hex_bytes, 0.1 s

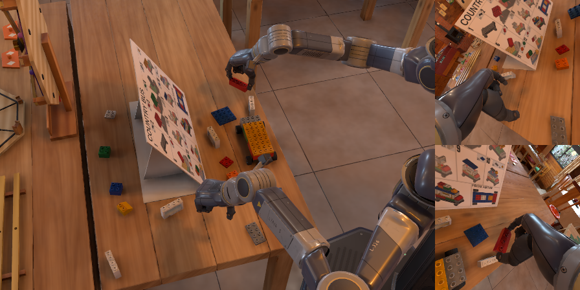R 69 1006 1102, -1 100 1, -81 -1 59, 38, tips 17 10 124, 15 82 125, 6 45 62, -10 42 56, -22 42 51. L -9 1017 637, 0 100 0, 84 0 -54, 48, tips 15 -3 124, 15 -90 125, 6 -43 74, -10 -40 66, -21 -39 59. Base. Camera 1129, 0 77 64, 100 0 0

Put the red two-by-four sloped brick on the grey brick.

8607A38057FF80171EC2E7F37F580D8008008008008008008008008008008008008008008008008008007DD800800800800800800800800800800800800800800800800800800
